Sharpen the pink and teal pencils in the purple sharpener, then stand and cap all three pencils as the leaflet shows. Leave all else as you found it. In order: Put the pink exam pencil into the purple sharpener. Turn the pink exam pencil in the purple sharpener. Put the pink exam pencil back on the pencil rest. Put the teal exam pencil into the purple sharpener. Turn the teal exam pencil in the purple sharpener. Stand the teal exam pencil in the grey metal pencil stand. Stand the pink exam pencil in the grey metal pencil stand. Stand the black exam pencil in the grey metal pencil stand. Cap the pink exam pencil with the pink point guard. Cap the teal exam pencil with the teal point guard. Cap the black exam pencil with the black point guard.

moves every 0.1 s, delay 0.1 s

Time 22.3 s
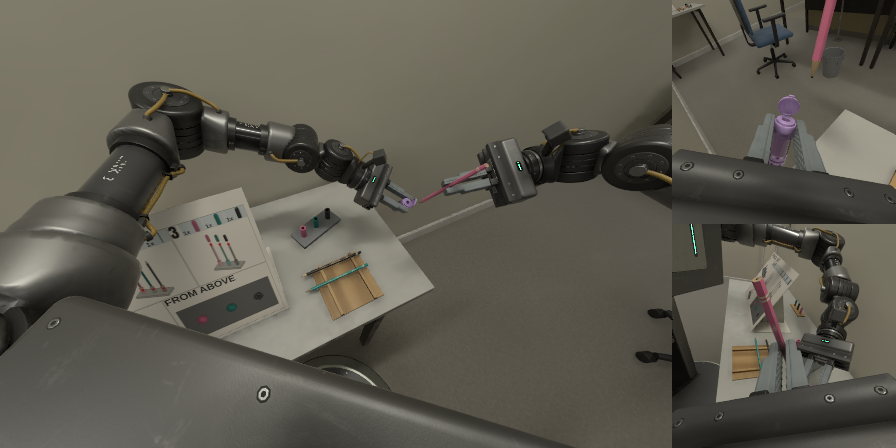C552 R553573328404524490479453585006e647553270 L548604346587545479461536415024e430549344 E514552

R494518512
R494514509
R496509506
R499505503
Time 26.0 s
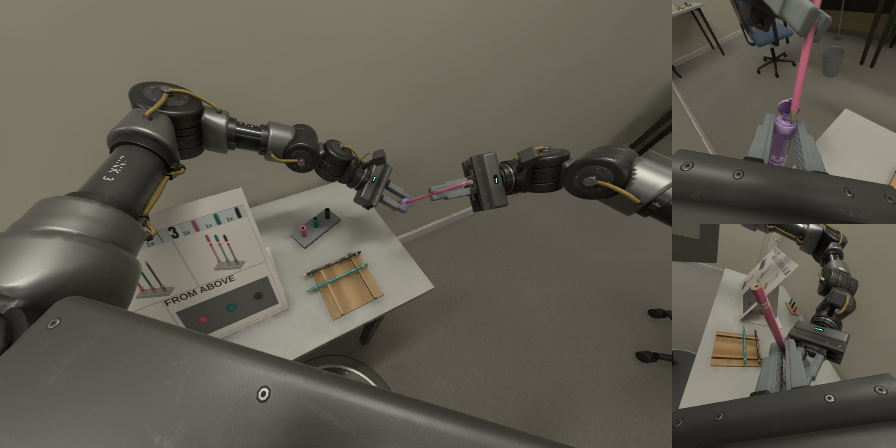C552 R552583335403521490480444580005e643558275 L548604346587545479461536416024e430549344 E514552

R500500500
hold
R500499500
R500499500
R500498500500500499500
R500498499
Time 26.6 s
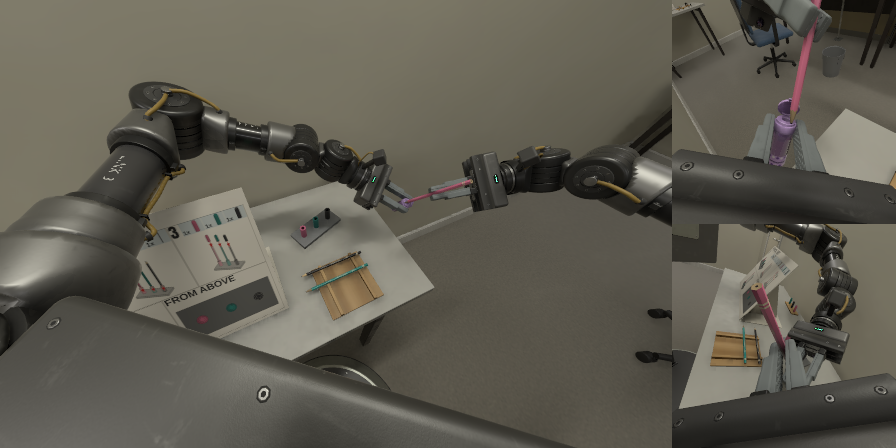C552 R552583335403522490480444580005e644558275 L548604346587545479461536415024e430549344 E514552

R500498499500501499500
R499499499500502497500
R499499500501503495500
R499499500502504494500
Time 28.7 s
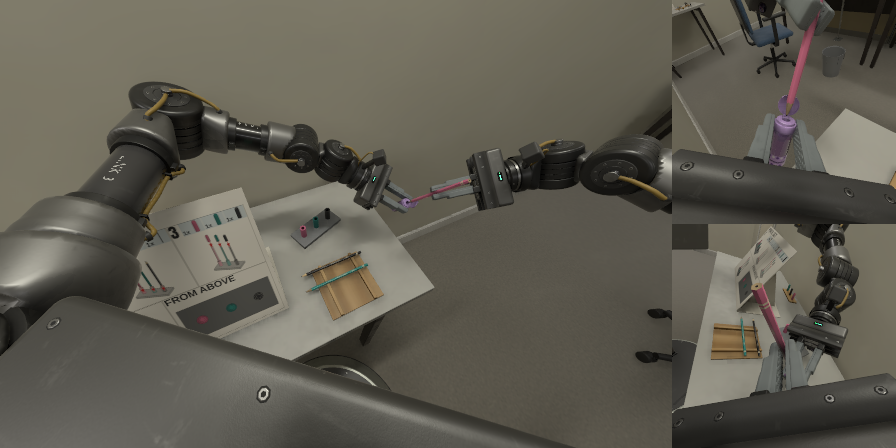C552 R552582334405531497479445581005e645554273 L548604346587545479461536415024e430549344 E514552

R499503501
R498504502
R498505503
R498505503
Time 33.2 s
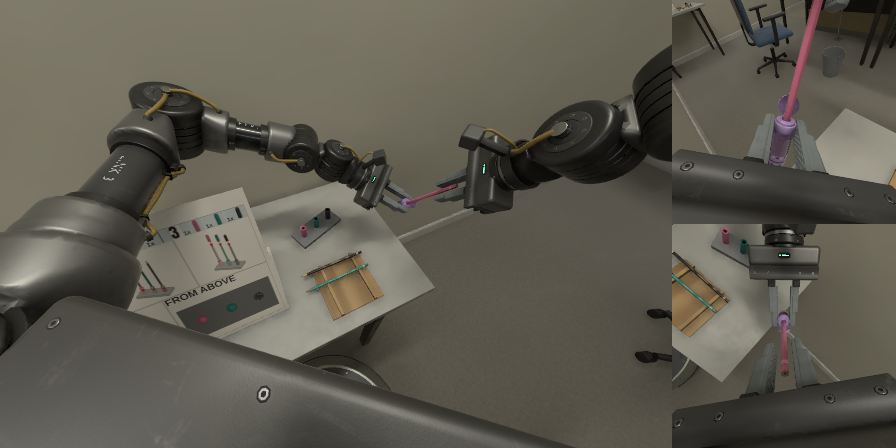C552 R555580333469581550518454587019e635522280 L548604346587545479461536415024e430549344 E514552

hold
R499500500
hold
hold
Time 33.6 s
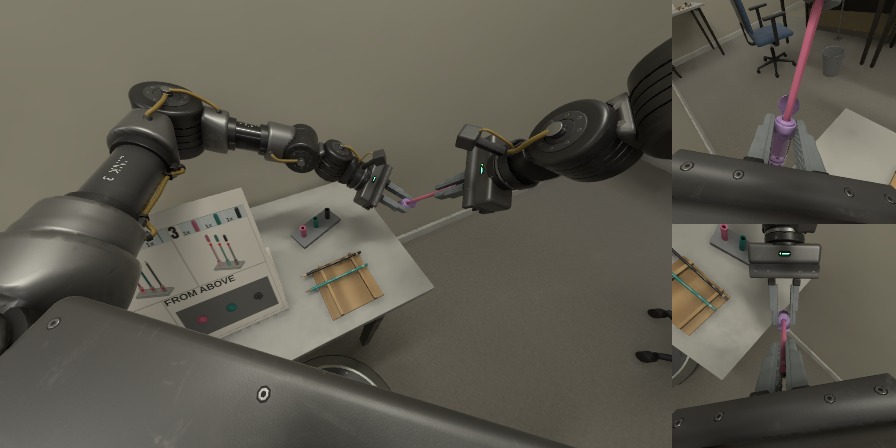C552 R555580333470582549518454587006e633522281 L548604346587545479461536416024e430549344 E514552

hold
R499503501496511507500
R497505503491524515500
R497505503486536522500
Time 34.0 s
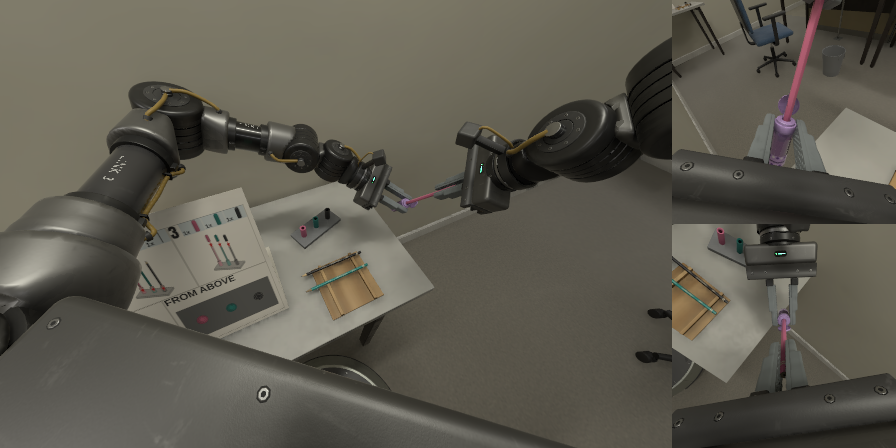C552 R555580333470582549528458586006e633522281 L548605347587545479461536416024e430549344 E514552

R498505503484544527500
R498504502483549530500e499503502
R499504501482551530500
R499503501482550530500
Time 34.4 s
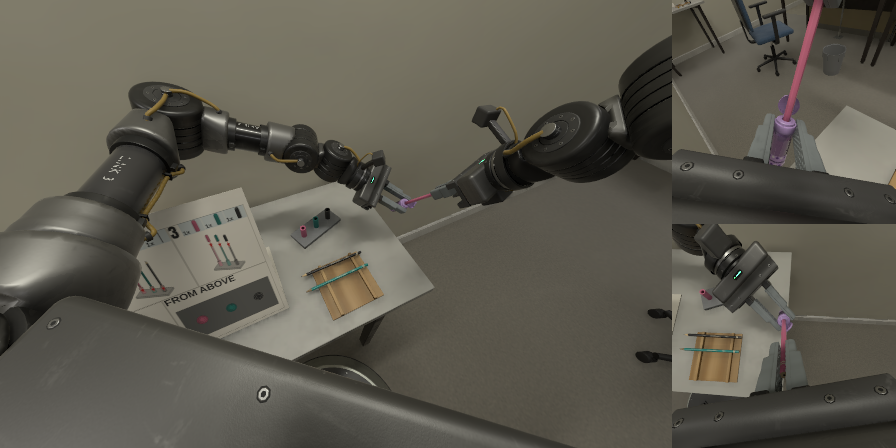C552 R554581333470582549582496557006e633523282 L547605347586546479461536415024e430549344 E514552

R499503502482550530500
R499503502482551530500
R500503502481551530500e499501502
R499503501482551531500
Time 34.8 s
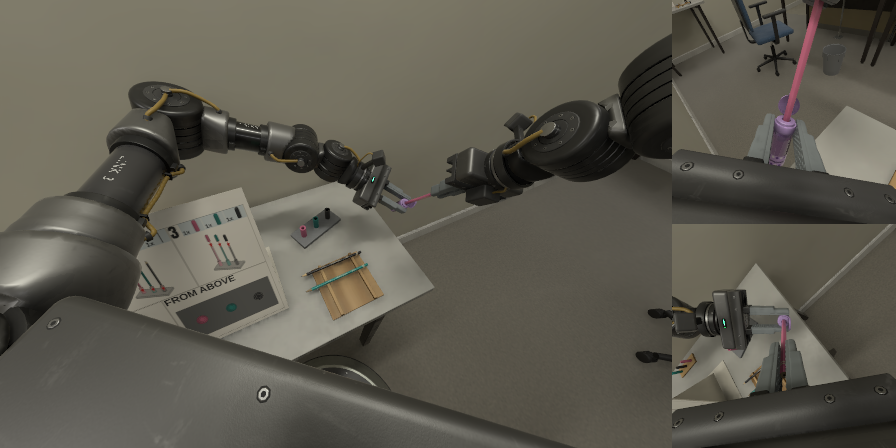C552 R554581333470582549591540490006e633524282 L547605347586546479461536415024e430549344 E514552

R499503501482551530500
R499504501482551530500
R500503502482550530500
R500504502482550531500e499503501
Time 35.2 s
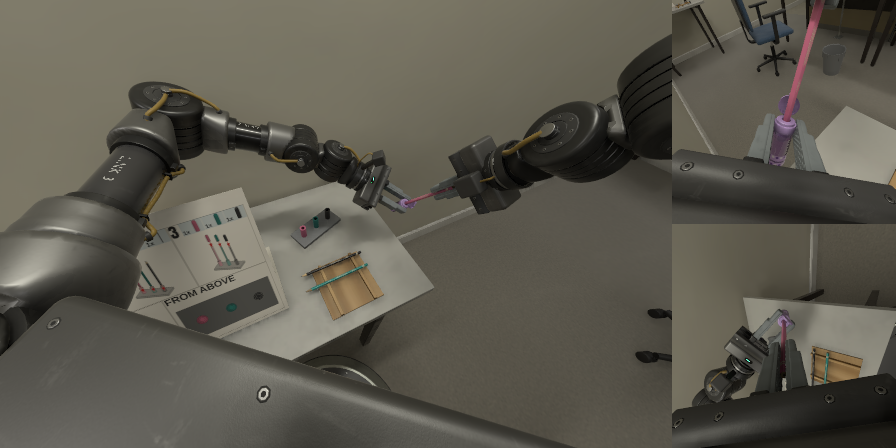C552 R554581333470582549541558429006e633524282 L547605347586546479461536415024e430549344 E514552

R500503501481551531500e499501501
R499503501481550530500
R499503501481550530500
R499504502482550530500
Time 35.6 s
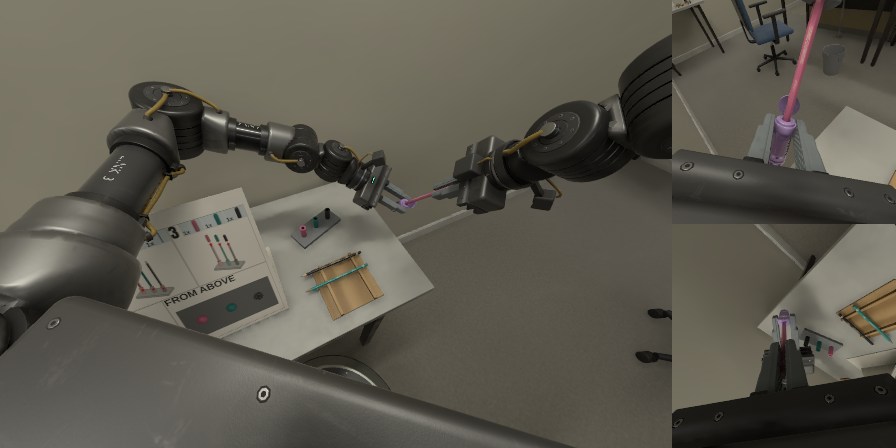C552 R554581333470582549463537415006e633524282 L547605347586546479461536415024e430549344 E514552

R499504501482550530500e499502502
R499503501485543526500e499501501
R499503501488534520500 L502495497
R499503501493520512500
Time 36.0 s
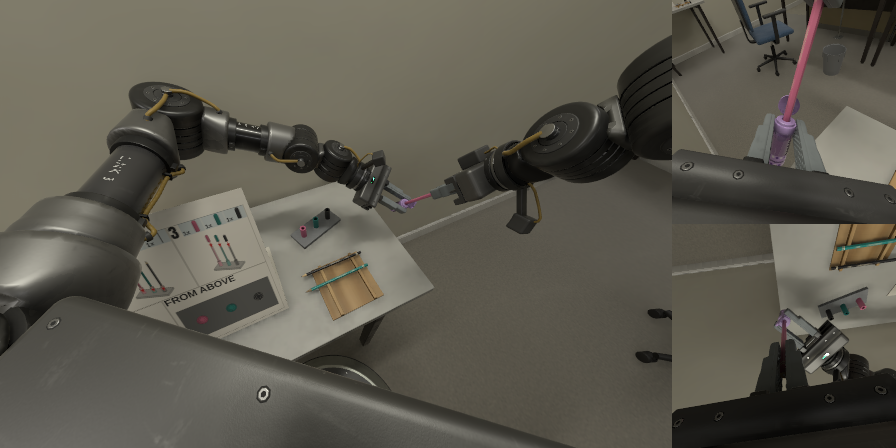C552 R554581333470582549413497451006e633525283 L547605347586546479461536415024e430549344 E514552

hold
hold
hold
R499503502500501500510
R499503502500501500509
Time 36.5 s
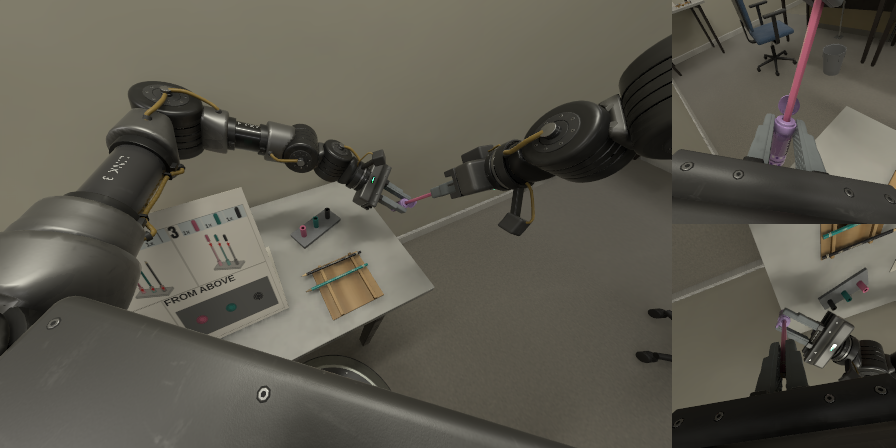C552 R554581333470582549408489462006e633525282 L547605347586546479461536415024e430549344 E514552

R500504502500500500500
R500503501
R501499499502494496500
R502494497507483489500
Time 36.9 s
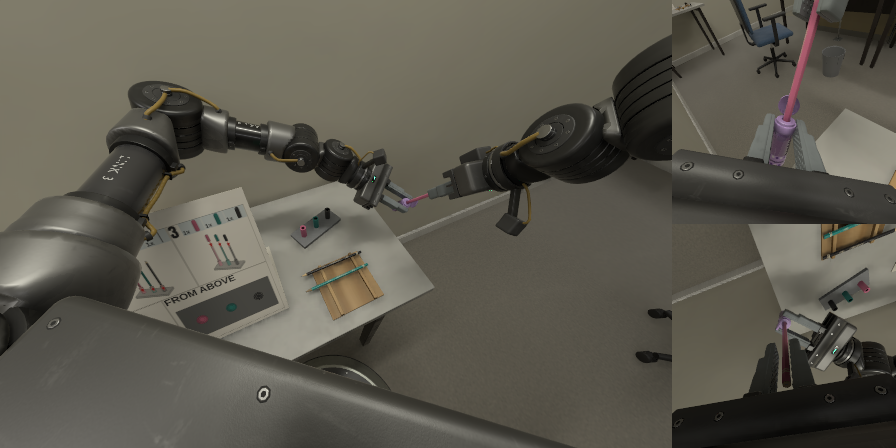C552 R554582334470582549408489462015e633526283 L548604346587545479461536415024e430549344 E514552

R502493496512469481500
R501496497515458475500
R500499499517451471500e500498499
R500500500519448469500
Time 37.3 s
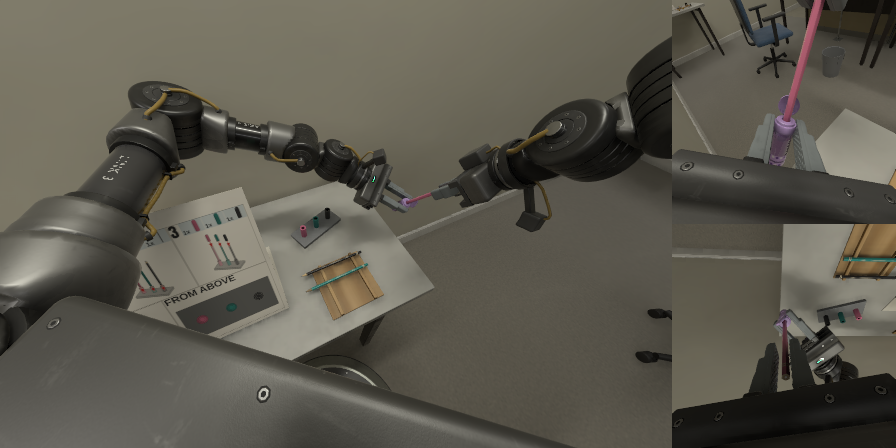C552 R555580333470582549429515432015e633524282 L548604346587545479461536415024e430549344 E514552

R500500500519448468500
R500500500519448468500e499497500
R500500500519448468500
R500500500519448469500
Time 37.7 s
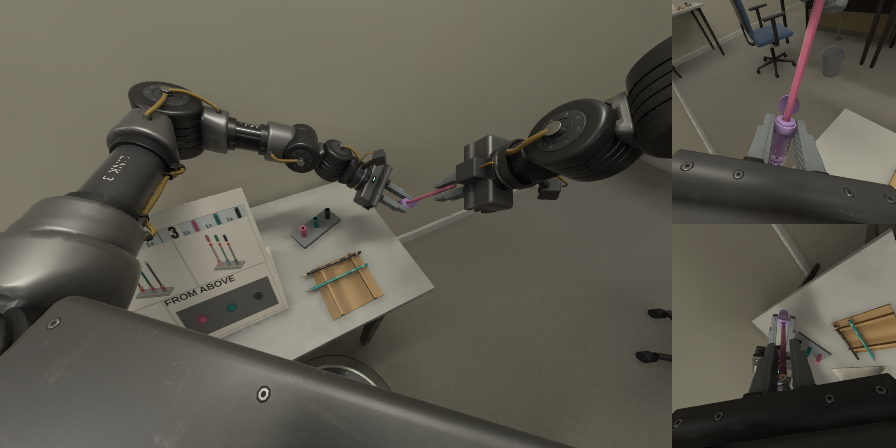C552 R555580333470582549503552415015e633524282 L548604346587545479461536415024e430549344 E514552

R500500500519448469500
R500500500519448469500e500496498
R500500500520448468500
R500499500520448468500
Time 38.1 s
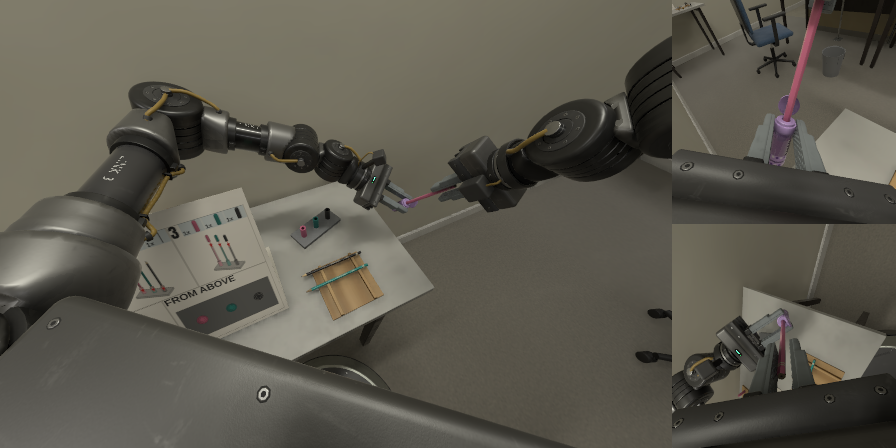C552 R555580333470582549575552459015e633523281 L548604346587545479461536415024e430549344 E514552

R500499499519448469500
R500500499518448469500
R500500500519448468500
R500500500519448468500
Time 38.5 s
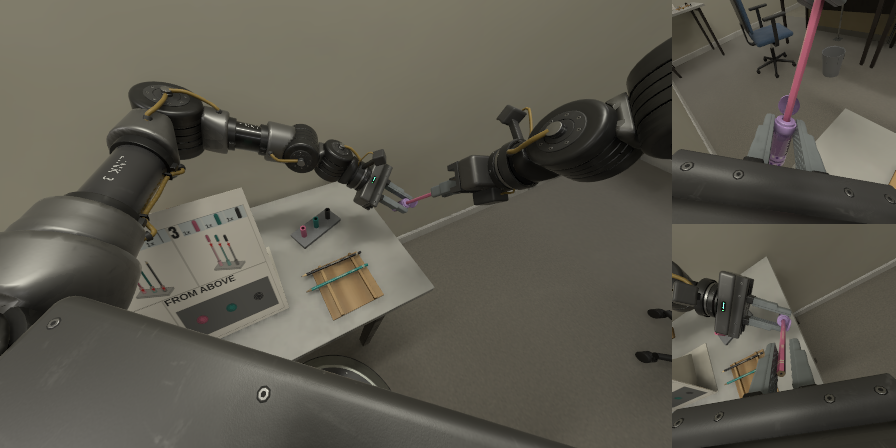C552 R555580333470582549593515532015e633523281 L548604346587545479461536415024e430549344 E514552

R499500500519448468500e501497499
R500500500519448469500
R500500500519448469500
R500500500519448469500
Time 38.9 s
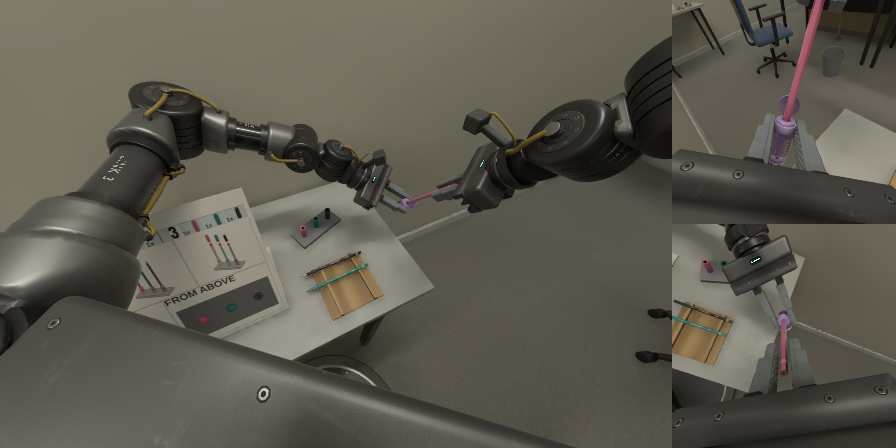C552 R555580333470582549545466583015e633522281 L548604346587545479461536415024e430549344 E514552

R500500500519448469500e499498499
R500500500519448469500
R500499499517453471500
R500500499514461476500
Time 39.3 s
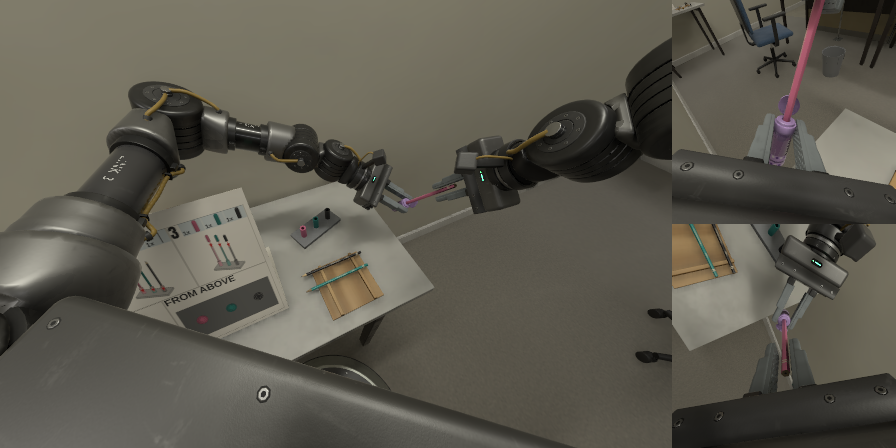C552 R555580333470581549464442573015e634522281 L548604346587545479461536415024e430549344 E514552

R500500500510472483485
R500500500505486492500
hold
hold
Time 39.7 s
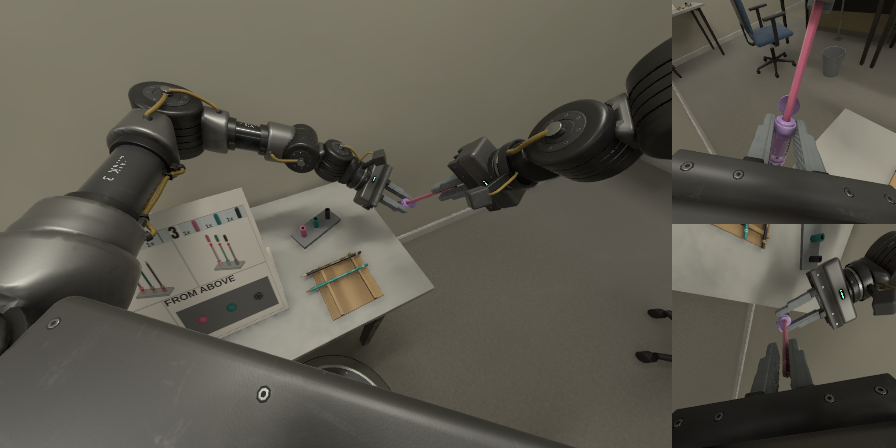C552 R555580333470582549426447542007e634522281 L548604346587545479461536415024e430549344 E514552

hold
hold
R499501501497507503500
R498504502493518510500
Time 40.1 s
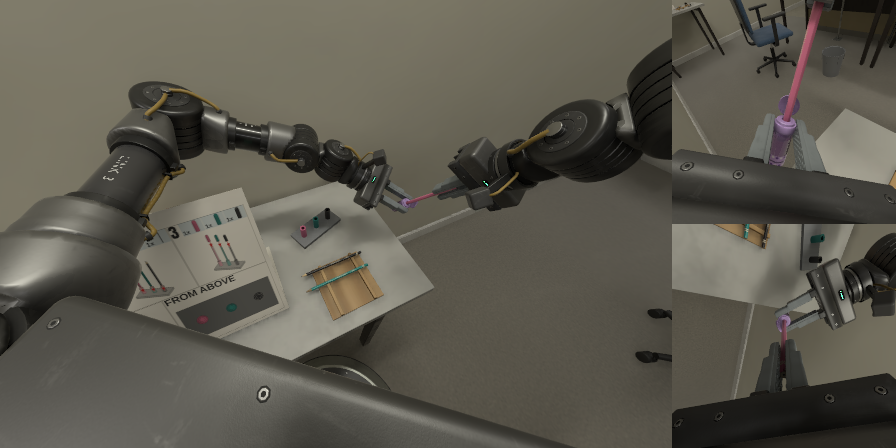C552 R555580333469582549427447542006e634522281 L548604346587545479461536415024e430549344 E514552

R498505503489531519500e498502503
R499506503485543526500e499503502
R499505502482550530500e498502503
R499504502481552531500
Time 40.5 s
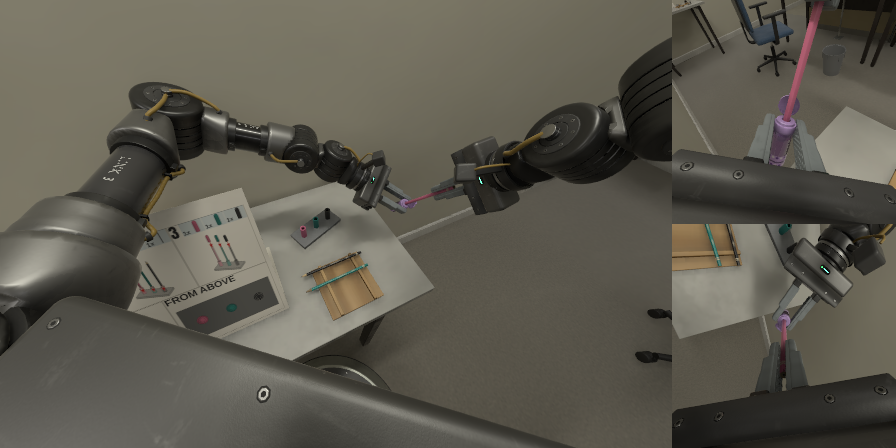C552 R554581333469581549470443576006e633523281 L547605347586546479461536415024e430549344 E514552

R499503502481552531500
R499503502481552531500
R499503501480553532500
R499503501481553532500e499500501
